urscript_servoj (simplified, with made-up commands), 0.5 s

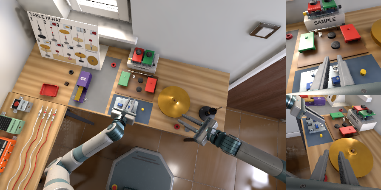R joints 62 60 -97 129 40 -24 -157, 491 -106 155, 34 72 -60, 90 -43 0, 26. L joints -1 30 -33 126 -10 -65 -137, 542 193 58, 80 -7 -59, -9 -100 0, 20. Torso joints 794. Base. Camera 313 74 1051, 27 6 -96, 25 -97 1
right: servoj([1.0885, 1.0422, -1.6957, 2.2448, 0.7034, -0.4182, -2.7414])
right: rq_move(203)
left: servoj([-0.0250, 0.5158, -0.5787, 2.2030, -0.1767, -1.1258, -2.3965])
left: rq_move(214)
set_torso([0.794])
set_base([0.000, 0.000, 0.0000])

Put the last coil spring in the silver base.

right: servoj([1.0883, 1.0428, -1.6952, 2.2460, 0.7028, -0.4190, -2.7408])
left: servoj([0.2198, 0.4669, -0.5373, 1.9937, -0.0446, -1.1337, -2.4436])
set_base([0.000, 0.000, -0.0001])
